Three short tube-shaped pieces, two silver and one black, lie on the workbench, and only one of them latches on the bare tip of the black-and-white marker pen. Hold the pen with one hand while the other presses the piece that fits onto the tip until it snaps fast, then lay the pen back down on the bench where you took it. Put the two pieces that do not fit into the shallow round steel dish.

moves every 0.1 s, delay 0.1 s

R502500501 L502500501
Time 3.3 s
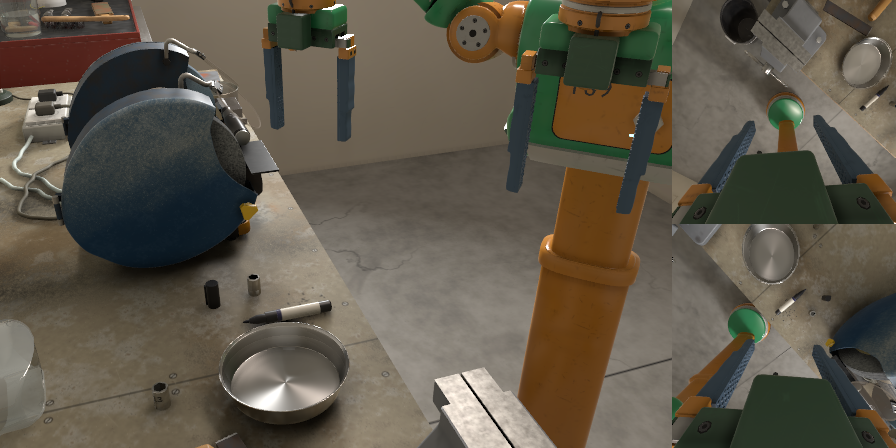C530 R494574430500600499412501547080e511517479 L550566372499600501411499546080e598517386

R502502501 L502502501
R501507501e499508499 L502508501e499509500
R501514500e500516499 L502515501e499517500
R502521500e500521499 L502521501e499522500
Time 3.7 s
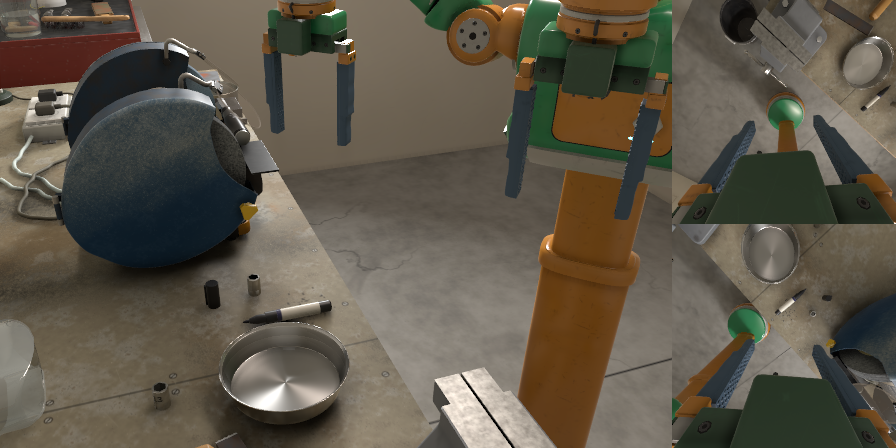C530 R494576430500600499412501547080e510518479 L550568372499600501411499546080e598519386

R502526500e499523500 L502526500e501522498
R502524501e499523500 L503525500e501521499
R501522501e499522500 L502523501e500522500
R501521501e499521499 L502521501e499522500
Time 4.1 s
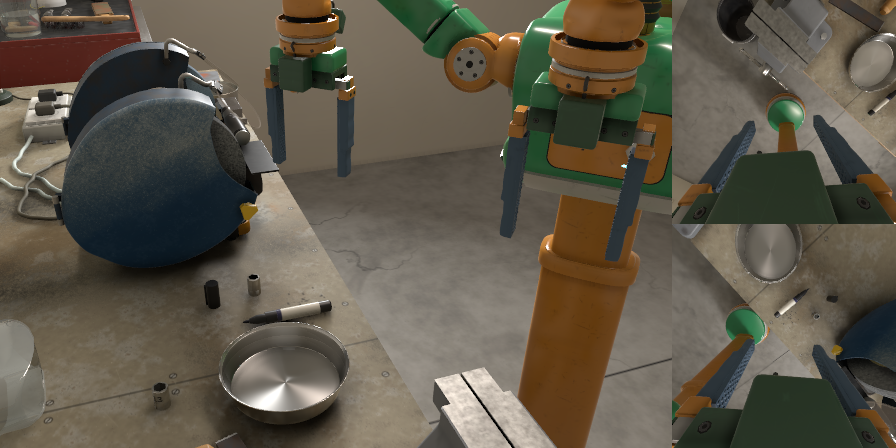C530 R494587430500600499412501547080e510527479 L550579371500600501411499546080e599527385

R502519501e500520499 L502519501e498521501
R502519500e500520499 L502519501e499521501
R502520500e499521499 L502521501e499522500
R501519501e499521499 L502520501e499522500
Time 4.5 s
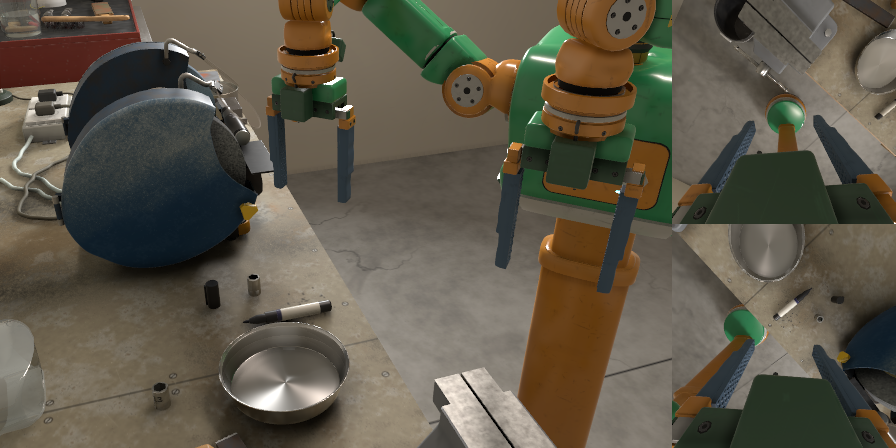C530 R494596430500600499412501547080e510536479 L550587372499600501411499546080e598536385

R501519501e500520499 L502519501e498521501
R501517501e500519499 L502518501e498521502
R502512501e501517498 L502513501e496521503
R502505500 L502506501e497513502
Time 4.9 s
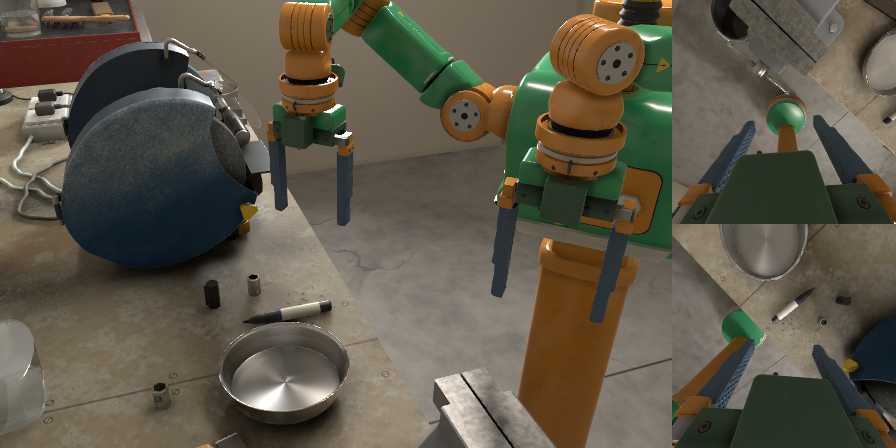C530 R494603430500600499412501547080e510544479 L550595372500600501411499546080e598545386

hold
L502500500
hold
hold
R495503500500502500470 L499503502499502502470
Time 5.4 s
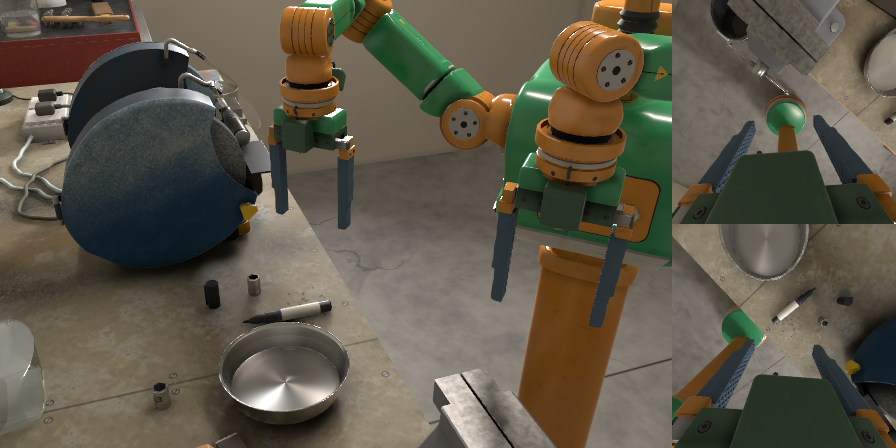C530 R494604430500600499412501547080e511546478 L550596372500600501411499546080e598548386

R487507500500505500500 L496505503498504505500
R475512498500509499500 L492508505496506508500
R465516497500512499500 L488511507494509511500e518495490
R457520497501515499500 L486513509494511514500e519496489
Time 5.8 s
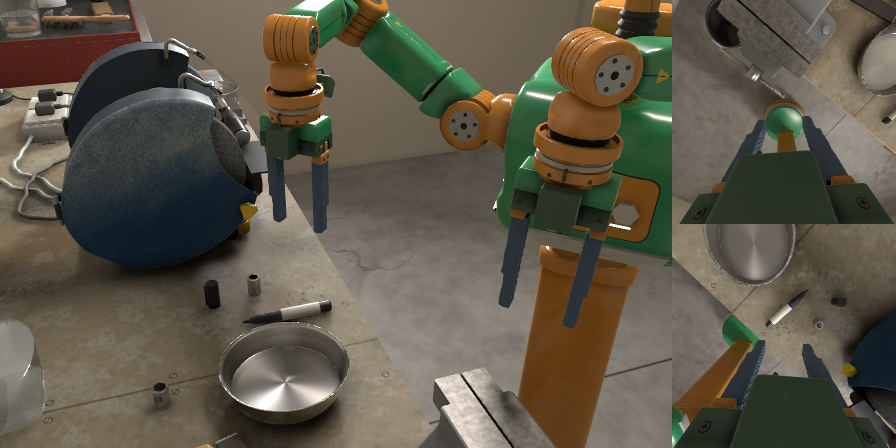C530 R488607429502600499415502553050e508548476 L547598373493600498414495550050e601546385

R454521498501516500500 L485513510494512515500
R455520500501515502500 L485513510494511514500
R459518501501514503500 L486511509494511513500
R469513501501510503500 L491508508496508510500
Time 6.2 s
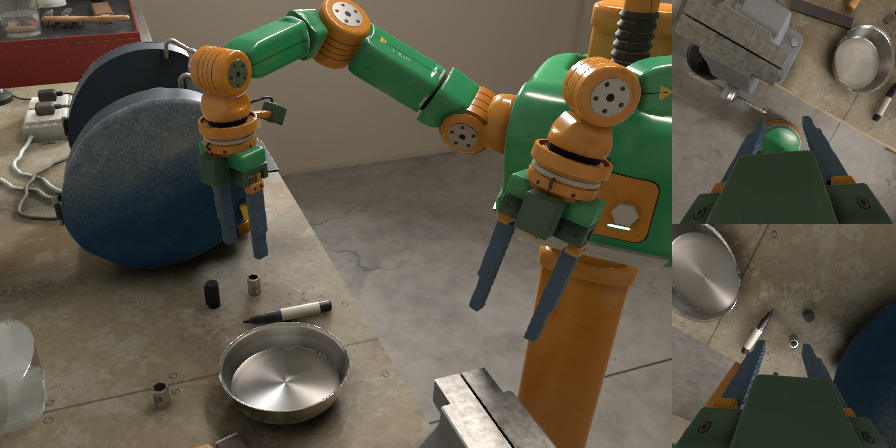C530 R469615429504600501429502570050e502553466 L541603377472596491425484564050e609544381

R480508500501506502500 L495505506497505506500
R491503499500503502500 L499503503499503503500
hold
hold
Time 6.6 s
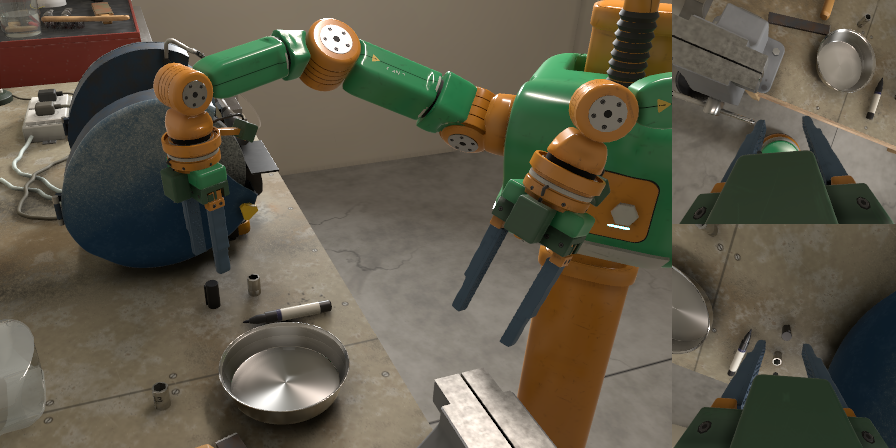C530 R459620429503600502437500577050e500557458 L537606379462592490433480572050e611544380

hold
hold
hold
R502500501
R503500502 L502500501
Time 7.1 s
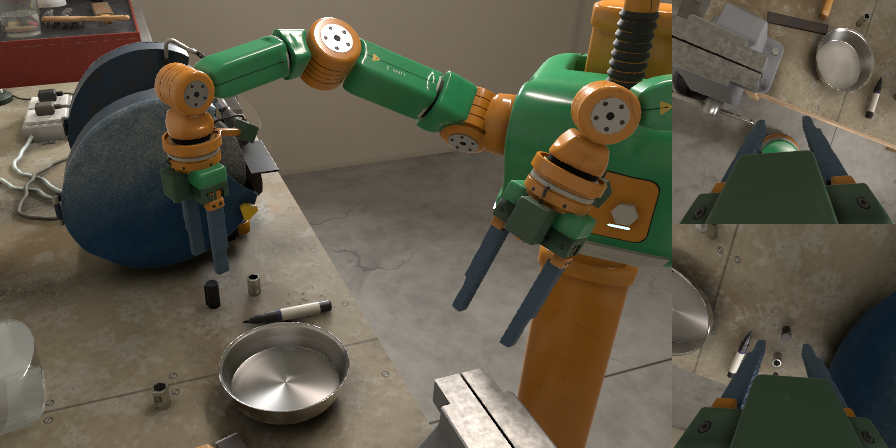C530 R459620429502600502437500577050e500557458 L537606379462592491433479572050e611544380

hold
hold
hold
R502503501 L502500500
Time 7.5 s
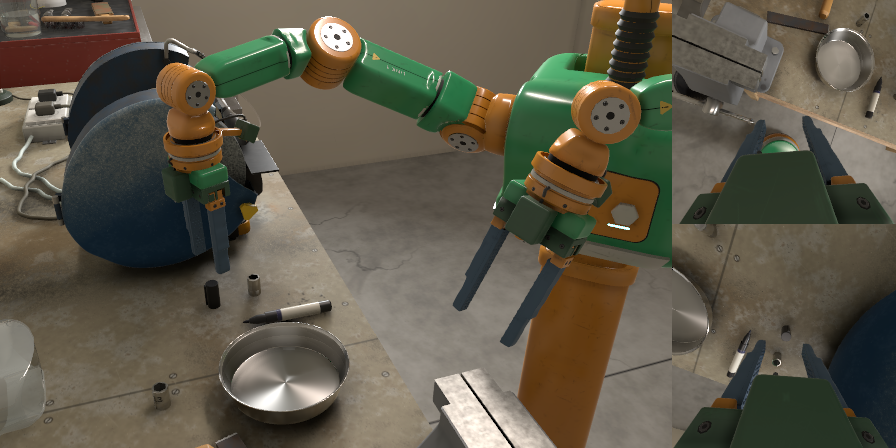C530 R459620429502600502437500577050e500557459 L538606380462592491433479572050e611544380

R501508501
R500515501500501500500
R500520502
R501521502
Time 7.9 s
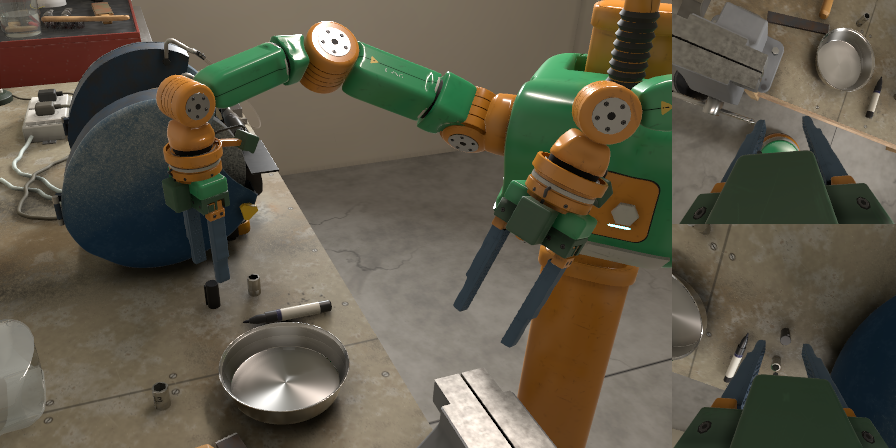C530 R459624429502600502437500578050e499558459 L538606379462592491433479572050e612544380

R501518501500500500500
R502512501
R502507501
R502503501
